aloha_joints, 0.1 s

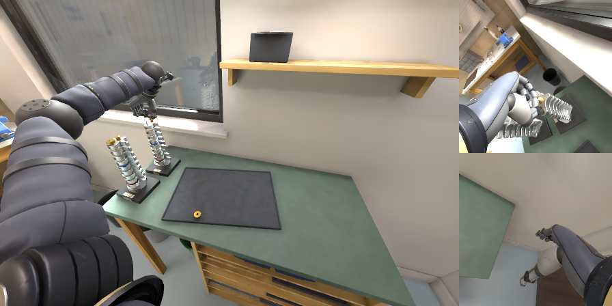R joints -13 121 20 110 100 -52 36, 513 -361 279, 0 0 -100, 100 0 0, 96, tips 15 -12 123, 21 106 124, 4 106 125, -13 107 122, -28 104 102. L joints 129 66 -124 65 -115 99 -91, 494 670 272, 1 1 -100, 17 -98 -1, 0, tips 17 -40 105, 20 -51 106, 6 -43 74, -10 -40 66, -21 -39 60. Torso joints 648. Base. Head 30 36. Camera 123 42 555, 70 41 -59, 51 -86 0
[2.252, 1.149, -2.164, 1.128, -2.011, 1.735, -1.585, 0.00, 0.017, -0.040, 0.105, 0.020, -0.051, 0.106, 0.006, -0.043, 0.074, -0.010, -0.040, 0.066, -0.021, -0.039, 0.060, -0.229, 2.120, 0.351, 1.923, 1.738, -0.908, 0.627, 1.00, 0.015, -0.012, 0.123, 0.021, 0.106, 0.124, 0.004, 0.106, 0.125, -0.013, 0.107, 0.122, -0.028, 0.104, 0.102, 0.648, 0.000, 0.000, 0.000, 0.531, 0.634]

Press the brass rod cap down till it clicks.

[2.219, 1.154, -2.169, 1.127, -2.001, 1.710, -1.574, 0.00, 0.020, -0.053, 0.098, 0.022, -0.038, 0.099, 0.006, -0.043, 0.071, -0.010, -0.040, 0.063, -0.020, -0.039, 0.057, -0.242, 2.131, 0.358, 1.916, 1.743, -0.904, 0.629, 1.00, 0.015, -0.012, 0.123, 0.021, 0.106, 0.124, 0.004, 0.106, 0.125, -0.013, 0.107, 0.122, -0.028, 0.104, 0.102, 0.647, 0.000, 0.000, 0.000, 0.530, 0.633]
